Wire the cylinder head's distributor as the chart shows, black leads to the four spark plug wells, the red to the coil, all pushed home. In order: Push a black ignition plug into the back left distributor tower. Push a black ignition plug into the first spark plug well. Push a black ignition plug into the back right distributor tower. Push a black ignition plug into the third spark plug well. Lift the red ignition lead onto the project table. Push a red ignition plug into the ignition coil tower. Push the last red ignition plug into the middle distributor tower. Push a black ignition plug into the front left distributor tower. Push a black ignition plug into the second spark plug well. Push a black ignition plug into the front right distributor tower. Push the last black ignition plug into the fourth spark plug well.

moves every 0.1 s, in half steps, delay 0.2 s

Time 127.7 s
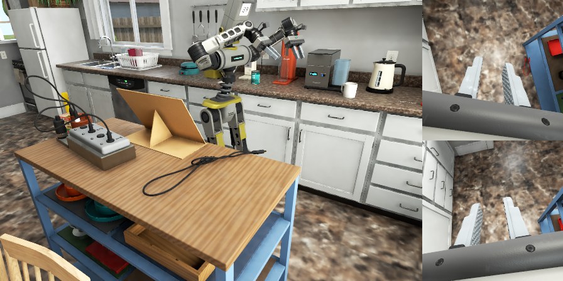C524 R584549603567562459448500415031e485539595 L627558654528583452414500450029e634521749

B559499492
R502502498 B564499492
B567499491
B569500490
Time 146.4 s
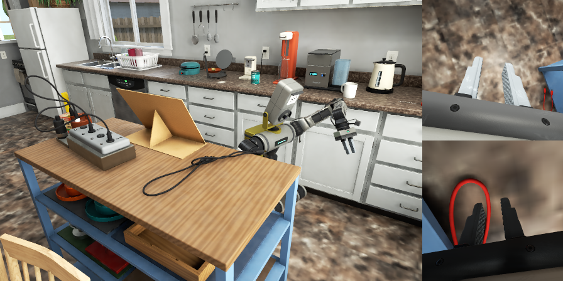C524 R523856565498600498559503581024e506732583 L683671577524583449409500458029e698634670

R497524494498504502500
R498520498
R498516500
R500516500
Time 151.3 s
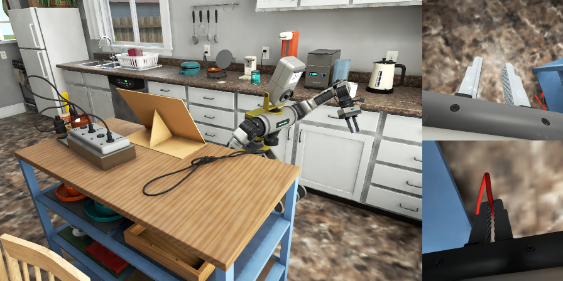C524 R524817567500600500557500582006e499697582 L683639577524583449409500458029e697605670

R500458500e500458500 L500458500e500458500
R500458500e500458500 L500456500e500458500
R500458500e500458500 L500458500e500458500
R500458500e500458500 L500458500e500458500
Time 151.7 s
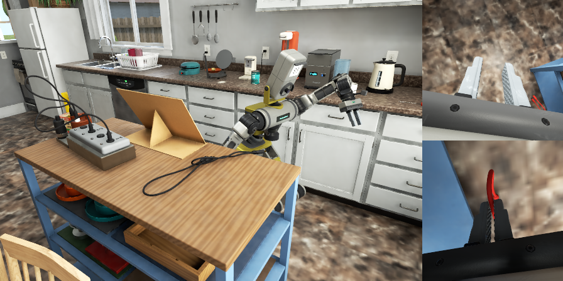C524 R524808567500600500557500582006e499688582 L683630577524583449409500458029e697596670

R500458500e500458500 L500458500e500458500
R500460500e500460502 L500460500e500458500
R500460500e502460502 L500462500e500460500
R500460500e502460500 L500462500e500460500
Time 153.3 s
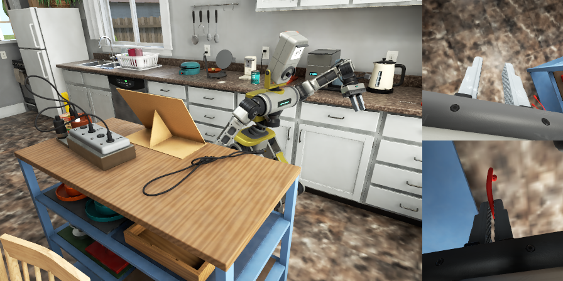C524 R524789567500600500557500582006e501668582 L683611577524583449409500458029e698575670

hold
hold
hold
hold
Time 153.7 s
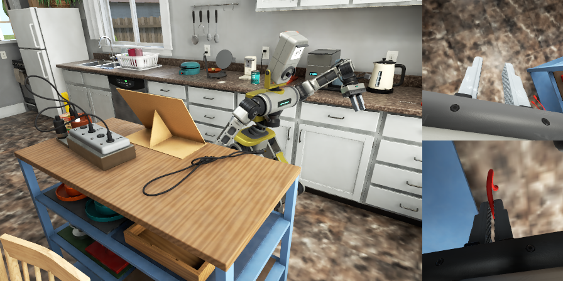C524 R524789567500600500557500582006e500668582 L683611577524583449409500458029e698575670

hold
hold
hold
hold
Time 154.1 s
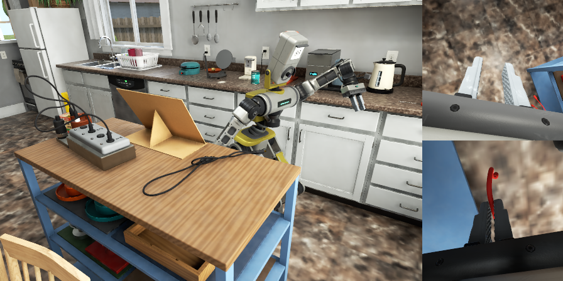C524 R524789567500600500557500582006e500668582 L683611577524583449409500458029e698575670

hold
hold
hold
hold
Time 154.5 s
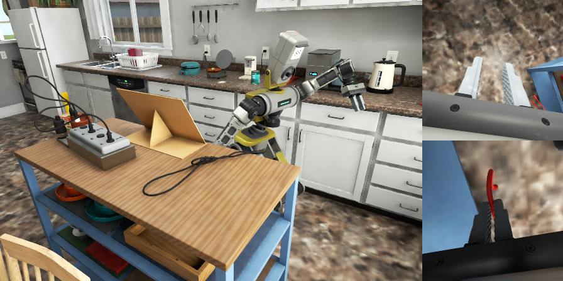C524 R524789567500600500557500582006e500668582 L683611577524583449409500458029e698575670

hold
hold
hold
hold
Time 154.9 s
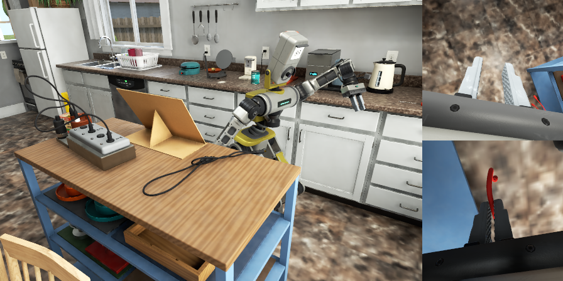C524 R524789567500600500557500582006e500668582 L683611577524583449409500458029e698575670

hold
hold
hold
hold
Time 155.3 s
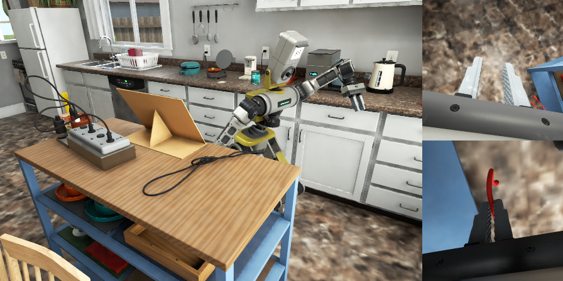C524 R524789567500600500557500582006e500668582 L683611577524583449409500458029e698575670

hold
hold
hold
hold
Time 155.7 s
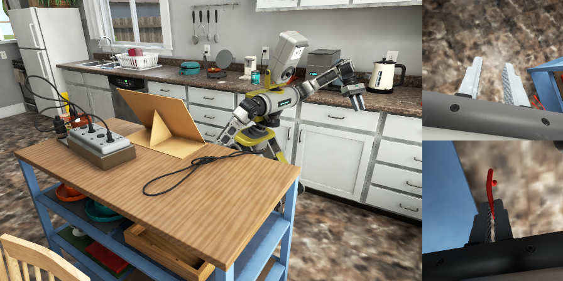C524 R524789567500600500557500582006e500668582 L683611577524583449409500458029e698575670

hold
hold
hold
hold
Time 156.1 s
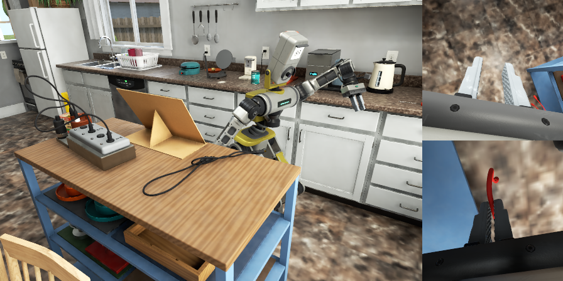C524 R524789567500600500557500582006e500668582 L683611577524583449409500458029e698575670

hold
hold
hold
hold
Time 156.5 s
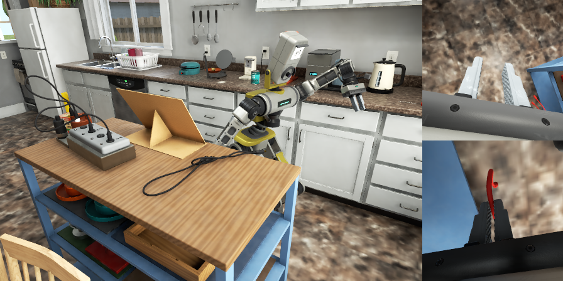C524 R524789567500600500557500582006e500668582 L683611577524583449409500458029e698575670

hold
hold
hold
hold
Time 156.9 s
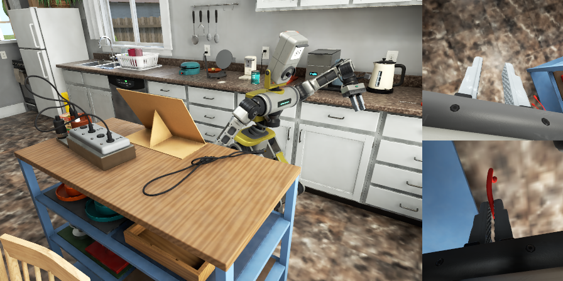C524 R524789567500600500557500582006e500668582 L683611577524583449409500458029e698575670

hold
hold
hold
hold
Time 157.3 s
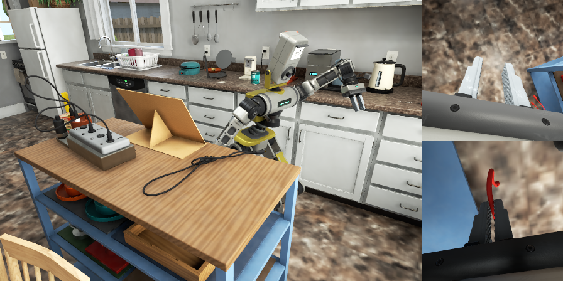C524 R524789567500600500557500582006e500668582 L683611577524583449409500458029e698575670

hold
hold
hold
hold
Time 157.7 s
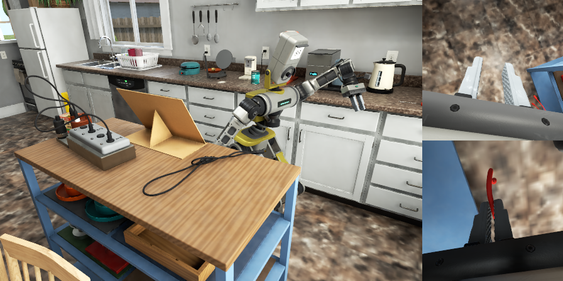C524 R524789567500600500557500582006e500668582 L683611577524583449409500458029e698575670

hold
hold
hold
hold
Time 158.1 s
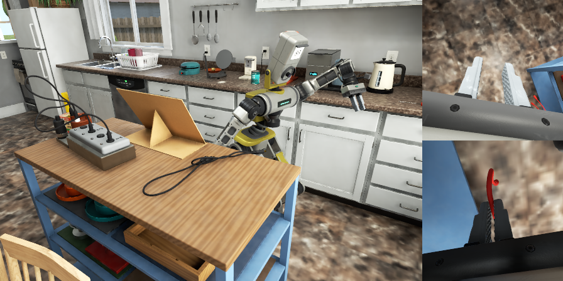C524 R524789567500600500557500582006e500668582 L683611577524583449409500458029e698575670

R507494493500504498500
R517490486500510498500
R532482475500518498500
R545474466498528496500
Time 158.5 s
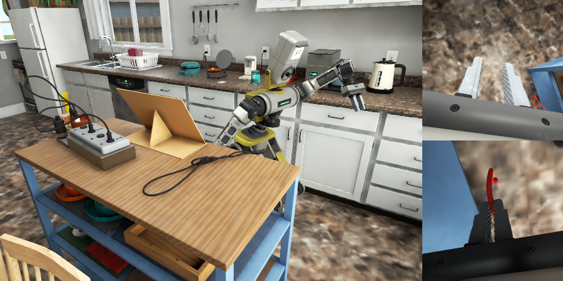C524 R525789566501600500558500581006e500667582 L683611577524583449409500458029e698575670

R554466455498536496500
R562464452497538494500
R568462450495538494500
R568460454495538494500
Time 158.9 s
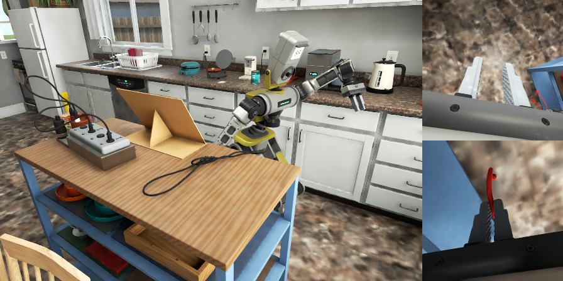C524 R535783558503600499575499566006e500667581 L683611577524583449409500458029e698575670

R571456460495534492500
R573456467495528492500
R576454477495522492500
R579450483495518492500
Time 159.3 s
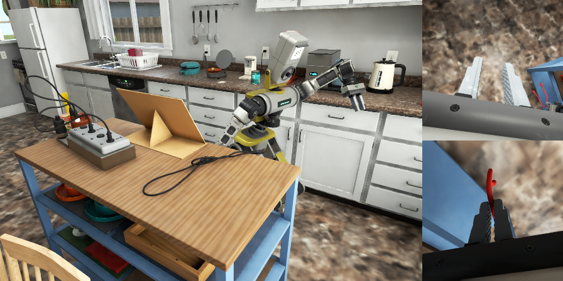C524 R550774549507600494589497545006e502669581 L683611577524583449409500458029e698575670

R579448485493516491500
R581450487493514491500
R580454491495512490500
R582456493495512492500
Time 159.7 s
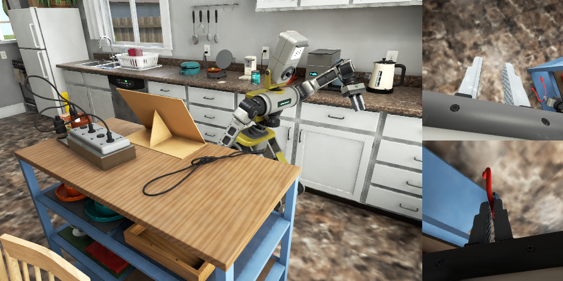C524 R566763546512599489594492532006e505672582 L683611577524583449409500458029e698575670

R584460497493508493500
R587462502493506493500
R589466506495502494500
R589470508495500494500
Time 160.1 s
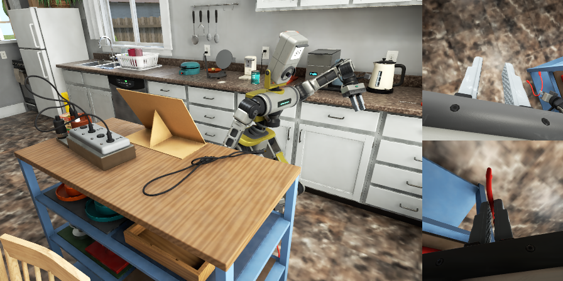C524 R584754545516597484596488526006e513676583 L683611577524583449409500458029e698575670

R589470510495500494500
R587472510493500495500
R581474509
R567478508496500496500
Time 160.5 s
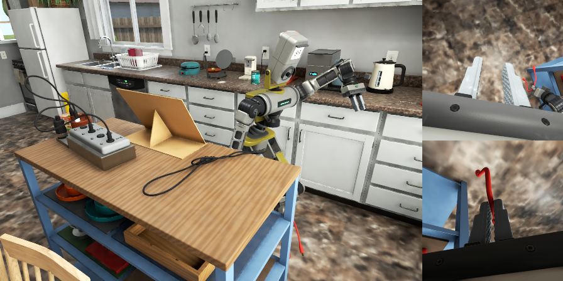C524 R603747547520596481596485525006e525682584 L683611577524583449409500458029e698575670

R549484506
R530490503498500496500
R514494501
hold
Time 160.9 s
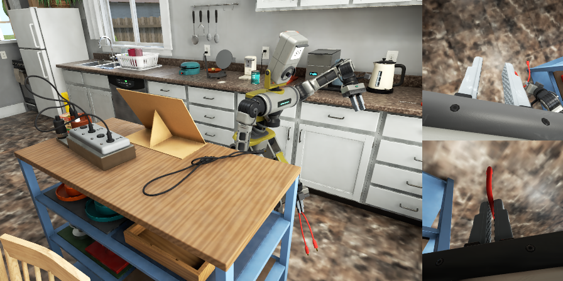C524 R616743548522595479595484526006e536685585 L683611577524583449409500458029e698575670

hold
hold
R500500500
hold
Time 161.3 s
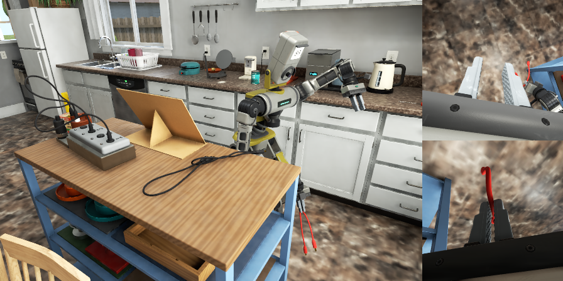C524 R617742548523595478595483526006e537685585 L683611577524583449409500458029e698575670

hold
R500498500 L500498500
R500492500e499492494 L500492500e500492500
R500482500e499480494 L500482500e500482500
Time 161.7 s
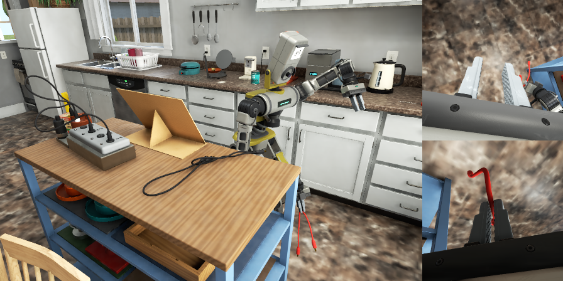C524 R617742548523595478595483526006e537685585 L683611577524583449409500458029e698575670

R500470500e502470496 L500472500e500470500
R500462500e502462500 L500462500e500462500
R500454500e502458500 L500454500e500456500
R500446500e500456498 L498446500e498454500
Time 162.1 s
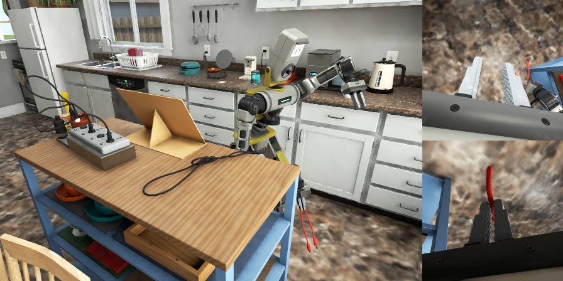C524 R617738548523595478595483526006e537681584 L683606577524583449409500458029e698571670

R500450500e500458498 L500450500e498456500
R500458500e502460500 L500458500e500458500
R500462500e502460500 L500462500e500460500
R500458500e502460500 L500458500e500460500
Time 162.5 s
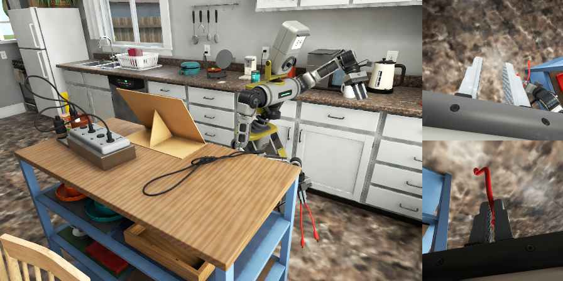C524 R617727548523595478595483526006e536672584 L683596577524583449409500458029e697561670

R500460500e502460500 L500460500e500460500
R500458500e500460500 L500460500e500460500
R500460500e500460500 L500460500e500460500
R498462500e500460500 L500460500e500460500
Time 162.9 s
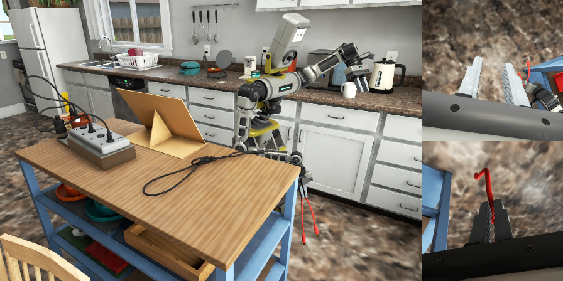C524 R617718548523595478595483526006e537664584 L683587577524583449409500458029e697553670

R498460500e502460500 L500460500e500460500
R500460500e502460500 L500462500e500460500
R500460500e502460500 L500460500e500460500
R500460500e502460500 L500460500e500460500
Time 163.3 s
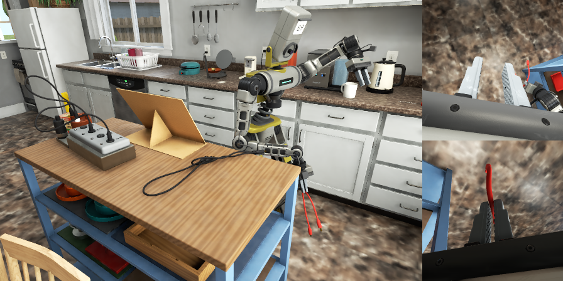C524 R617709548523595478595483526006e536655584 L683578577524583449409500458029e697544670

R500458500e502460500 L500460500e500460500
R500460500e502460498 L500462500e500460500
R500460500e502460498 L500460500e500460500
R500462500e502460500 L500460500e500460500
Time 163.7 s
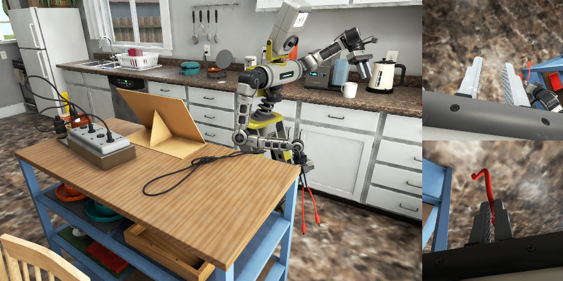C524 R617701548523595478595483526006e536646584 L683570577524583449409500458029e697535670

R500460500e502460500 L500460500e500460500
R500462500e502460500 L500462502e502462500
R500466500e502460500 L500466502e502462500
R500474500e504462502 L500476500e502466500
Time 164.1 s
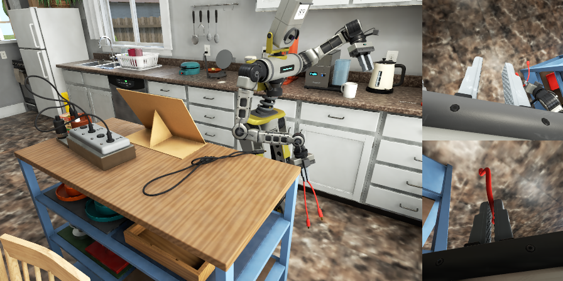C524 R617692548523595478595483526006e536638584 L683561577524583449409500458029e697527670

R500486500e504476500 L500486500e502478500
Re502492500
hold
hold
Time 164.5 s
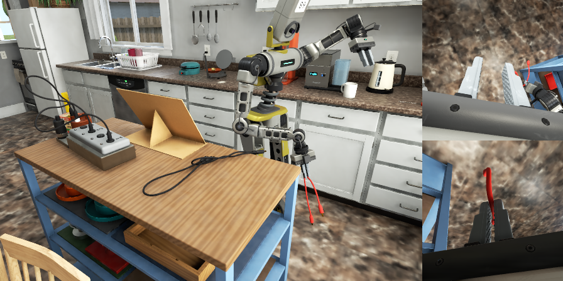C524 R617688548523595478595483526006e537630584 L683557577524583449409500458029e698520670

hold
R500498500
hold
hold
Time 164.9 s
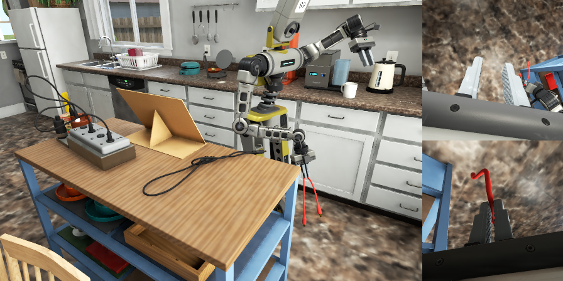C524 R617688548523595478595483526006e537630584 L683557577524583449409500458029e698520670

hold
hold
hold
hold
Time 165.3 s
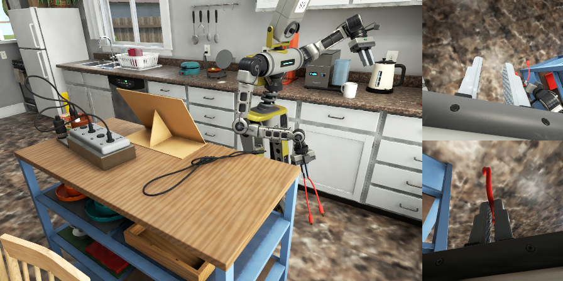C524 R617688548523595478595483526006e537630584 L683557577524583449409500458029e698520670

hold
hold
hold
hold
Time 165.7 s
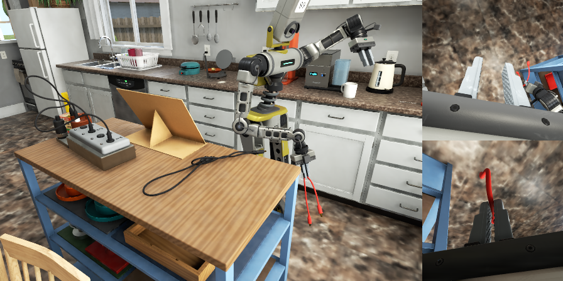C524 R617688548523595478595483526006e537630584 L683557577524583449409500458029e698520670

hold
hold
hold
hold
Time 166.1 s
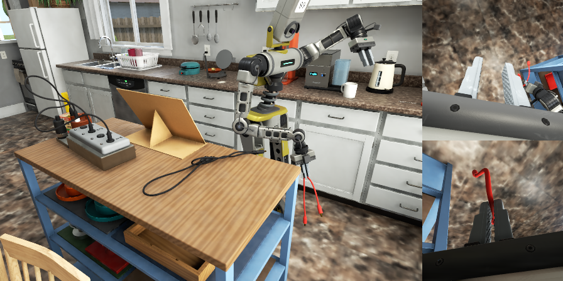C524 R617688548523595478595483526006e537630584 L683557577524583449409500458029e698520670

hold
hold
hold
hold
